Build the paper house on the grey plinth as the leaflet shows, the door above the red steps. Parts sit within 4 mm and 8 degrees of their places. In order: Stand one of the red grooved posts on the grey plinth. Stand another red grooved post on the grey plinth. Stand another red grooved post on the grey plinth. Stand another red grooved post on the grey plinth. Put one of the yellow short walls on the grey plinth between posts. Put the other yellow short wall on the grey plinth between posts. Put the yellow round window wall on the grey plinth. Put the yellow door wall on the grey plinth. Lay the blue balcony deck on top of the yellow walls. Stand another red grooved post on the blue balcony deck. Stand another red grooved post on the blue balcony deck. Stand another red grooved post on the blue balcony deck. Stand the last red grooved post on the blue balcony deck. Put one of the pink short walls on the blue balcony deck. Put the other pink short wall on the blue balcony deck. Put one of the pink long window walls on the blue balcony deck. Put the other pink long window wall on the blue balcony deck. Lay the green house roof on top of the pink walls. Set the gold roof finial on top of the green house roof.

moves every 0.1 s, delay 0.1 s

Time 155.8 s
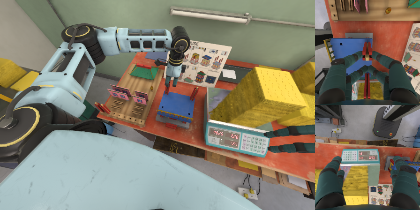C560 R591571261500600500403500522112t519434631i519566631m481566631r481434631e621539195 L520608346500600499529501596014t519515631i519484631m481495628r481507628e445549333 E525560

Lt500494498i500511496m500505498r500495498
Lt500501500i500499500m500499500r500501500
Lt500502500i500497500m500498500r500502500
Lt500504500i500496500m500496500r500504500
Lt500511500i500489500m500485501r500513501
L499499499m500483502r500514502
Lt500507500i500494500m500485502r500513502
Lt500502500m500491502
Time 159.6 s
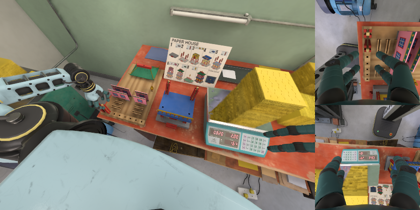C560 R591572262500600500403500522112t519434631i519566631m481566631r481434631e622539195 L422633330501600499529500596037t519526631i519473631m481474631r481526631e381549272 E525560

hold
hold
hold
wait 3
L501499499
hold
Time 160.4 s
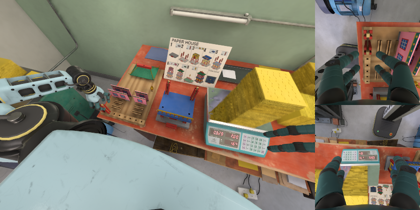C560 R591572262500600500403500522112t519434631i519566631m481566631r481434631e622539195 L421634330501600500528500596037t519526631i519473631m481474631r481526631e381549272 E525560

hold
hold
L500507499t500493500i500508500m500507500r500493500
L500514499t500488500i500512500m500511500r500488500
L500519500t500488500i500513500m500511500
L500518499t500498499i500504498m500503499r500497499
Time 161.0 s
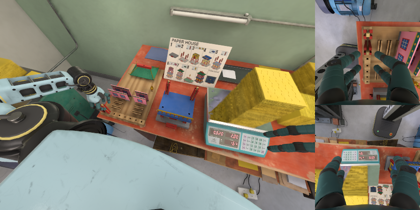C560 R591572262500600500403500522112t519434631i519566631m481566631r481434631e622539195 L422636330501600500528500596026t519521631i519479631m481479631r481521631e382549274 E525560

L500514500501500500500t500493497i500512495m500511496r500489496
L500510499t500498500i500504499m500502500r500498500
L500506499t500491498i500512497m500510497r500489497
Lt500486495i500520492m500515494r500485494
Lt500483492i500525488m500519490r500481490
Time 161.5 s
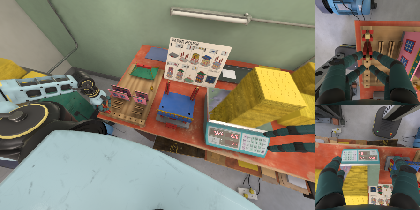C560 R591572262500600500403500522112t519434631i519566631m481566631r481434631e622539195 L422642330500600500528500596015t519515631i519484631m481490629r481509629e382549277 E525560

Lt500484493m500514493r500486492
Lt500484493i500525488m500513493
L500499499r500487493
L500493499
L501484499
L503471499e498500486
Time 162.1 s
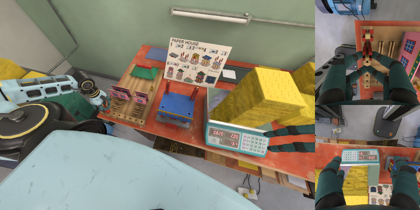C560 R591572262500600500403500522112t519434631i519566631m481566631r481434631e622539195 L422641330500600500528500596013t519514630i519485631m481494627r481505627e382549276 E525560

L508461499e499501487
L520454500e500502494
L533452500e502503506
L548457501e503505524
L558464502
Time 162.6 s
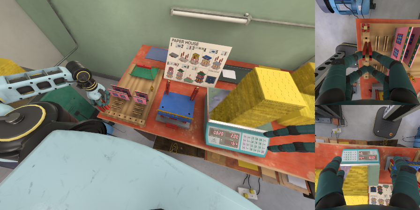C560 R591572262500600500403500522112t519434631i519566631m481566631r481434631e622539195 L429625331500600501528499596013t519514630i519485631m481494627r481505627e382550275 E525560

L565470502
L568473502
L570475501
L570476500
L570477498
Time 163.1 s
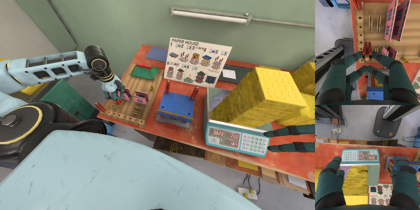C560 R591571262500600500403500522112t519434631i519566631m481566631r481434631e622539195 L454613332500600500528500596013t519514630i519485631m481494627r481505627e389551297 E525560

L570478496
L570480494
Re500500500 L570481492e557493553
L571482490e563491548
L571483488e565491542
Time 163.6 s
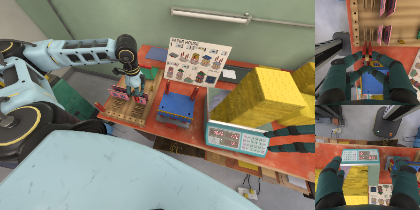C560 R591571262500600500403501522112t519434631i519566631m481566631r481434631e621539195 L482605330500600500528500596013t519514630i519485631m481494627r481505627e409549320 E525560

L570484485e568491535
L570485483e570490528
L569487481e570493522
L569489479e572492515
L569490477e573493509
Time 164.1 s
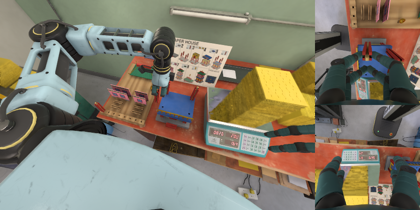C560 R591571261500600500403501522112t519434631i519566631m481566631r481434631e621539195 L510599325499600500528500596013t519514630i519485631m481494627r481505627e437545332 E525560

L568491476
L567491475
L564492476
L559494478
L552498480
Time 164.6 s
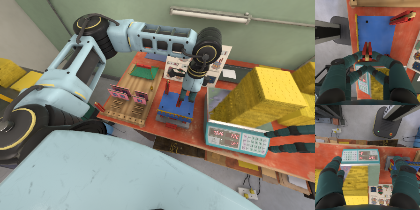C560 R591571261500600500403500522112t519434631i519566631m481566631r481434631e621539195 L537595315499600500529500596013t519514630i519485631m481494627r481505627e465543331 E525560

L539507485
L526516490
L514520495
L506519499
L501513500
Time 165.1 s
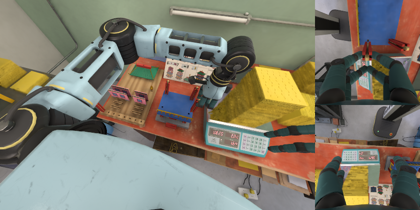C560 R591571261500600500403500522112t519434631i519566631m481566631r481434631e621539195 L550599310499600500528500596013t519514630i519485631m481494627r481505627e475544327 E525560

hold
hold
hold
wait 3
L498499500
L497499500
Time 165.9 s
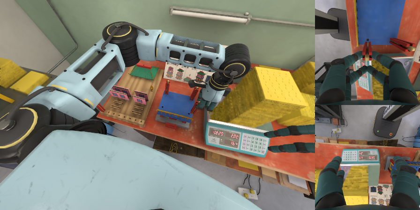C560 R591571261500600500403500522112t519434631i519566631m481566631r481434631e621539195 L551602310500600500528500596013t519514630i519485631m481494627r481505627e476546327 E525560

hold
hold
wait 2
L498500500
L496502500
L495503501499500501500
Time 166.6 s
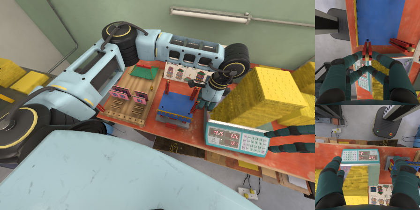C560 R591571261500600500403500522112t519434631i519566631m481566631r481434631e621539195 L550602311500600500528500596013t519514630i519485631m481494627r481505627e475546328 E525560

L494504501
L494504501
L494504501499500501500
L494504501
L495505500499500500500
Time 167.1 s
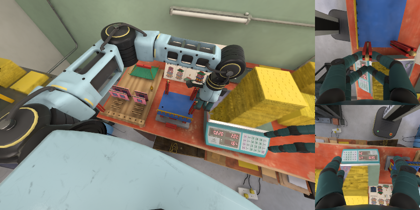C560 R591571261500600500403500522112t519434631i519566631m481566631r481434631e621539195 L549604311499600499529501596013t519514630i519485631m481494627r481505627e474547328 E525560

L497506500
L498506500
L498506500
L498506500
L498506499
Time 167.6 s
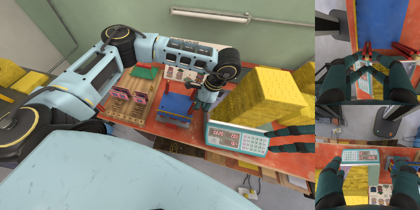C560 R591571261500600500403500522112t519434631i519566631m481566631r481434631e621539195 L548607311499600498529502596013t519514630i519485631m481494627r481505627e474548328 E525560

L498506499
L499505499
hold
hold
L499499500
hold
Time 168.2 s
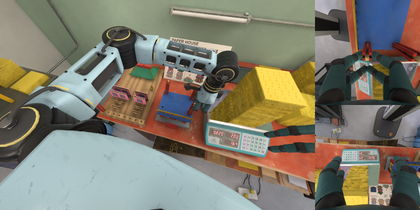C560 R591571261500600500403500522112t519434631i519566631m481566631r481434631e621539195 L548608312499600498528502596013t519514630i519485631m481494627r481505627e474549328 E525560

hold
L498500499
L498500499
hold
Lt500489496i500519492m500509495r500491495
Lt500497499i500506498m500503499r500497499
Lt500501500i500499500m500499500r500501500
Lt500503500i500497500m500497500r500503500
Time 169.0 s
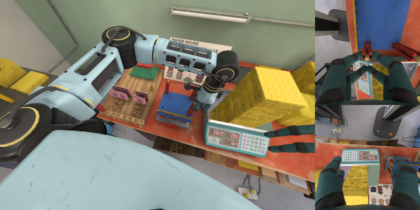C560 R591571261500600500403500522112t519434631i519566631m481566631r481434631e621539195 L548608311499600498528502596016t519515631i519484631m481493628r481506628e474549328 E525560

Lt500505500i500495500m500493501r500507501
Lt500512500i500489500m500486502r500515502
Lt500509500i500491500m500486503r500515503
Li500495500m500488502r500513502
hold
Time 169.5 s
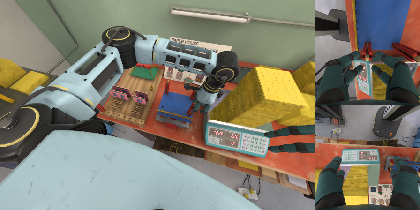C560 R591571261500600500403500522112t519434631i519566631m481566631r481434631e621539195 L548608311499600498529502596036t519526631i519474631m481479630r481521630e474549328 E525560

Lm500495501
L499497500r500503501
L499490500
L498481499
L493469500
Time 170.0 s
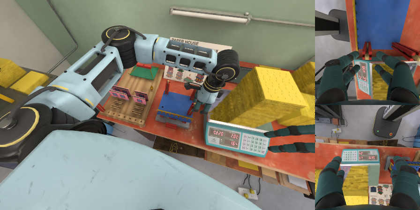C560 R591571261500600500403500522112t519434631i519566631m481566631r481434631e621539195 L548606311499600498528502596037t519526631i519474631m481474631r481526631e473548328 E525560

L485463501
L468466504
L451477507
L437492509
L430505511
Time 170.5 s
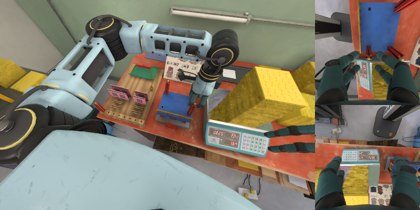C560 R591571261500600500403500522112t519434631i519566631m481566631r481434631e621539195 L536595314500600499528501596037t519526631i519474631m481474631r481526631e461543332 E525560

L427513511
L426517510
L426518509
L426519509
L426519510
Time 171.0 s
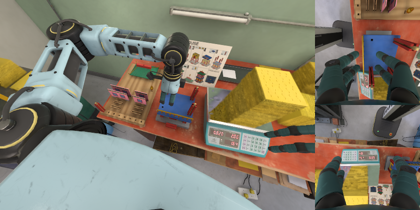C560 R591571261500600500403500522112t519434631i519566631m481566631r481434631e621539195 L508601318500600499528501596037t519526631i519474631m481474631r481526631e432547331 E525560

L426519510500501501500
L426519510
L426518509
L426518509
L426518509501500501500
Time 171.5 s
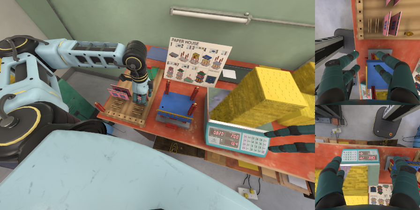C560 R591571261500600500403500522112t519434631i519566631m481566631r481434631e621539195 L479608323501600499529501596037t519526631i519474631m481474631r481526631e403551315 E525560

L426519509
L426519510
L426518510
L427518510e472497437
Re500500501 L427518510e479498440
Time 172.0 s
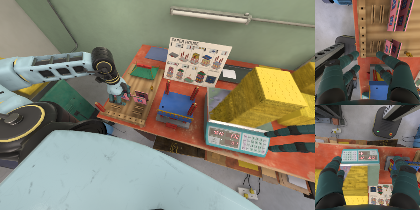C560 R591571262500600500403500522112t519434631i519566631m481566631r481434631e622539195 L451615327501600499529500596037t519526631i519474631m481474631r481526631e385550289 E525560

L427518510e484498445
L428518509e489497451
L430518508e494496461
L435518508501500501500e496498469
L444519507
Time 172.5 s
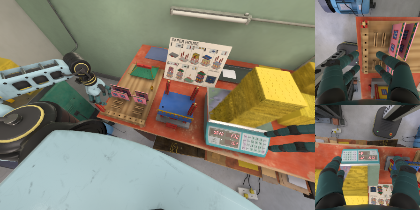C560 R591571262500600500403500522112t519434631i519566631m481566631r481434631e622539195 L423623332501600499529500596037t519526631i519474631m481474631r481526631e381549271 E525560

L458522505
L472526503
L485525501
L493520500
L498512499
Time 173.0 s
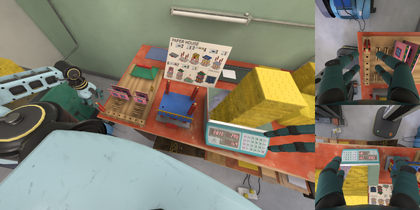C560 R591571262500600500403500522112t519434631i519566631m481566631r481434631e622539195 L412632333500600500529500596037t519526631i519474631m481474631r481526631e381549269 E525560

L499506499
hold
hold
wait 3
L501499499
L502499499
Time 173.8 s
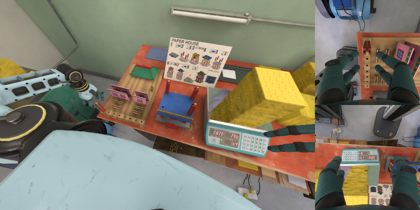C560 R591571262500600500403500522112t519434631i519566631m481566631r481434631e622539195 L412634333500600500529500596037t519526631i519474631m481474631r481526631e381549270 E525560

hold
hold
hold
L500501498i500501500m500501500r500498500
L500508498t500489501i500512500m500512500r500487500
L500515498
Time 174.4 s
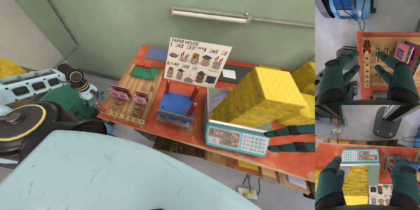C560 R591571262500600500403500522112t519434631i519566631m481566631r481434631e622539195 L412634333500600500529500596036t519526631i519474631m481475631r481525631e381549270 E525560

L500518499t500488500i500512500m500511500r500489500
L500518498i500506500
L500514499i500504499m500504499r500495499
L500511498t500494498i500510496m500508497r500491496
L500507499t500493497i500513495m500508496r500491496
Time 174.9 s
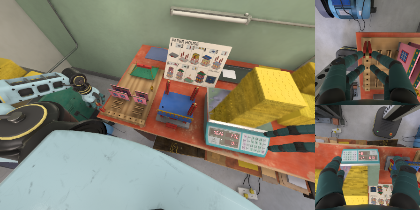C560 R591571262500600500403500522112t519434631i519566631m481566631r481434631e622539195 L412640333500600500529500596016t519515632i519483632m481487631r481512631e381549273 E525560

Lt500491496i500514494m500509496r500491496
Lt500490496i500515494m500507497r500493497
L500501499i500516493m500507497r500493497
Lt500489496i500517493m500508497r500492497
L500499499t500488496i500518492m500509496r500491496
L500492499i500519492m500510496r500490496
L501483499t500487495i500520491m500511495r500489494e499502491
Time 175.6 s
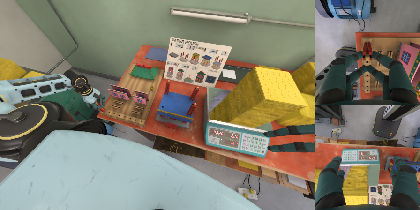C560 R591571262500600500403500522112t519434631i519566631m481566631r481434631e622539195 L412641333500600500529500596014t519515631i519485631m481493628r481505628e381549273 E525560

L506472499e499501487
L515464497i500519492m500510495r500490495e499502489
L532463495t500488496i500518493m500509496r500492496
L548465494t500489496m500508496
L560470492i500517493r500493496
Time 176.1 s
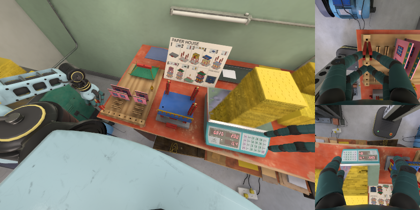C560 R591571262500600500403500522112t519434631i519566631m481566631r481434631e622539195 L418630333500600501529500596014t519514631i519484631m481494629r481505628e381549271 E525560

L567472492t500490496i500517493m500507497r500494497
L569474491t500491497i500516494m500506497
L570475491i500515494
L570475490m500505498r500495498
L571475490
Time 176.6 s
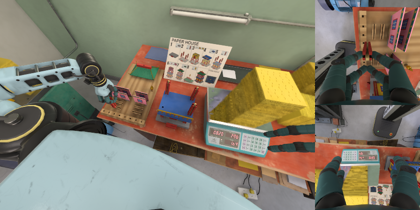C560 R591571262500600500403500522112t519434631i519566631m481566631r481434631e622539195 L444619330499600500529500596014t519515631i519484631m481493629r481505628e385550287 E525560

L571475490
L571475491t500491497i500514495m500505498
L570474490t500492497m500504498r500495498e546497563
Re499499500 L570474490r500496498e553493559
L570475490
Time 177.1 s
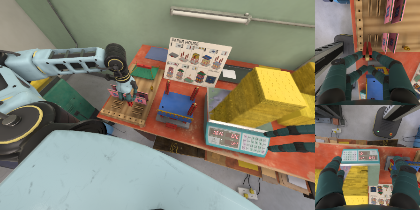C560 R591572262500600500403500522112t519434631i519566631m481566631r481434631e621539195 L473609326499600500529500596014t519515631i519484631m481493629r481506629e400550312 E525560

L570475491
L569475491
L567475491
L563478491
L556482492
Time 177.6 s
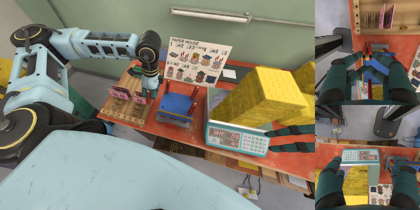C560 R591571261501600500403501522112t519434631i519566631m481566631r481434631e621538195 L500599323499600500529500596014t519515631i519484631m481493629r481506629e426545329 E525560

L544495493
L532508495
L518516497e517504504
L508518499e507505502
Le503502500
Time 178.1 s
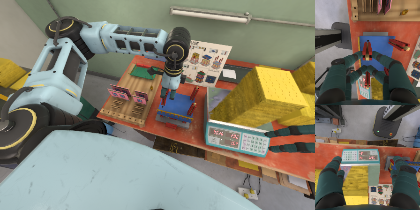C560 R591571261500600500403500522112t519434631i519566631m481566631r481434631e621538195 L515599321499600500529500596014t519515631i519484631m481493629r481506629e439546332 E525560

hold
L499502500
hold
hold
hold
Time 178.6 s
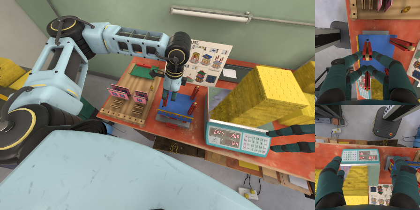C560 R591570261500600500403500522112t519434631i519566631m481566631r481434631e621538195 L515600321500600500529500596014t519515631i519484631m481493629r481506629e440545332 E525560

L498500499
hold
L498500499
L497501500
L495503501
L494504501
L493504501500499500500
L494503501
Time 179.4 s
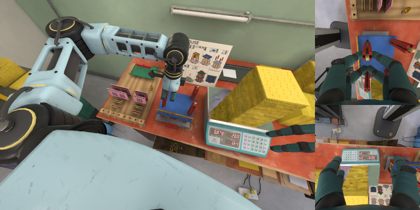C560 R591570261500600500403500522112t519434631i519566631m481566631r481434631e621538195 L514601322500600500529500596014t519515631i519484631m481493629r481506629e438545332 E525560

L495504501
L496505500
L497506500
L498506500
L498506500
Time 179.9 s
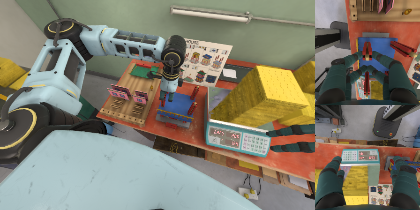C560 R591570261500600500403500522112t519434631i519566631m481566631r481434631e621538195 L513603322500600500528500596014t519515631i519484631m481493629r481506629e437546332 E525560

L498506499
L499506499
L499507499
hold
L499503499
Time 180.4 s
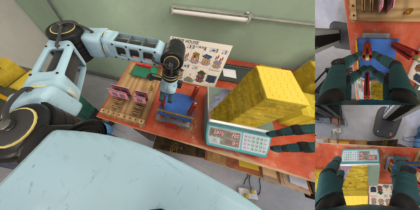C560 R591570261500600500403500522112t519434631i519566631m481566631r481434631e621538195 L512606322500600500528500596014t519515631i519484631m481493629r481506629e437547332 E525560

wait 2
Lt500496499i500508498m500502499r500498499
Lt500500501i500499500m500501500r500501500
Lt500502500i500498500m500498500r500502500
Lt500504500i500496500m500496500r500504500
Lt500509499i500492499m500488501r500512501
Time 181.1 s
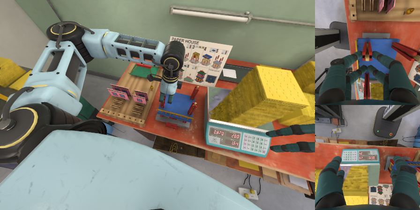C560 R591570261500600500403500522112t519434631i519566631m481566631r481434631e621538195 L513607322500600500528500596018t519516632i519482632m481492629r481508629e437547332 E525560

Lm500488501r500513501
Lt500504500i500496500m500489502r500511502
Lr500507501
L499495500t500499500i500501500m500496501r500504501
L499488500
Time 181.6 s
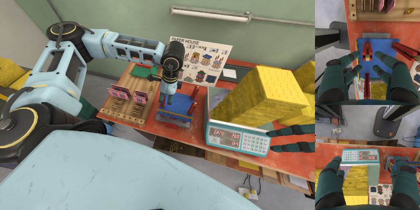C560 R591570261500600500403500522112t519434631i519566631m481566631r481434631e621538195 L512606322500600500528500596032t519524631i519476631m481478631r481521631e437547332 E525560

L497478500
L494468502
L485465508r500501500
L471471517
L457486526
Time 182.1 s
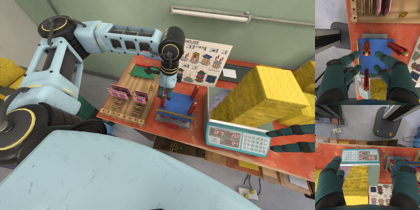C560 R591570261500600500403500522112t519434631i519566631m481566631r481434631e621538195 L509596325500600500528500596031t519523631i519477631m481477631r481523631e432544331 E525560

L448503531
L445519533
L445530532
L448537531
L450542529
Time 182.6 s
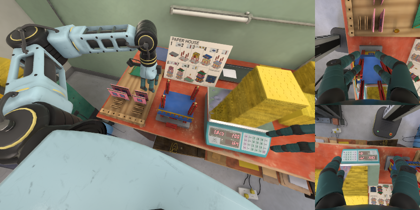C560 R591570261500600500403500522112t519434631i519566631m481566631r481434631e621538195 L489602337501600500528500596031t519523631i519477631m481477631r481523631e414548323 E525560

L454546527
L458549525
L464550521
L472550516e490507492
L481546510
